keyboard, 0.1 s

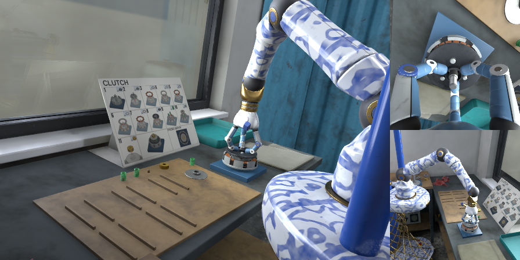R 208 351 1074, 0 100 1, -78 -1 62, 28, tips 0 -24 132, 18 10 132, -18 10 131. Base. Camera 426, 3 27 96, 99 -13 0

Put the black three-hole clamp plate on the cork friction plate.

> f2 x15
